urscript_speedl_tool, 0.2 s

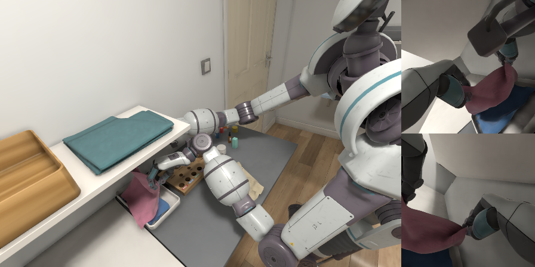R -375 590 629, -50 82 -28, -71 -58 -40, 0, tips 18 48 154, 31 60 154, 5 61 154. L -236 592 519, -49 82 -28, 72 57 41, 0, tips 22 -52 150, 29 -69 153, 6 -68 152. Base. Camera 755, -5 57 82, 100 9 0

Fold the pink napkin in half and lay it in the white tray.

speedl(in_tool([-0.018, -0.058, 0.003, 0.17, 0.00, 0.00]), a=5) # right
rq_move(255) # right
set_thumb([0.000, 0.000, 0.000]) # right
set_index([0.000, 0.000, 0.000]) # right
set_middle([0.000, 0.000, 0.000]) # right
speedl(in_tool([0.018, 0.056, 0.002, -0.15, -0.04, 0.04]), a=5) # left
rq_move(255) # left
set_thumb([0.000, 0.000, 0.000]) # left
set_index([0.000, 0.000, 0.000]) # left
set_middle([0.000, 0.000, 0.000]) # left
set_base([0.000, 0.000, 0.00])
